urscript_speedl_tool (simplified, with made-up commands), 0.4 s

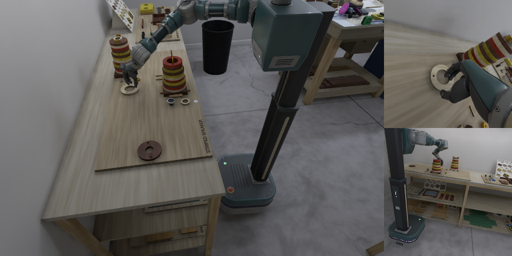R -335 646 984, 0 100 1, -79 0 62, 35, tips 15 22 124, 24 72 125, 6 72 125, -10 40 66, -22 39 60. Base. Camera 1584, -1 71 70, 100 1 0

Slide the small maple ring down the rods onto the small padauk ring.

speedl(in_tool([-0.001, 0.001, 0.008, 0.00, 0.00, 0.00]), a=5)
rq_move(160)
set_thumb([0.000, 0.000, 0.000])
set_index([0.000, 0.000, 0.000])
set_middle([0.000, 0.000, 0.000])
set_ring([0.000, 0.000, 0.000])
set_little([0.000, 0.000, 0.000])
set_base([0.000, 0.000, 0.000])
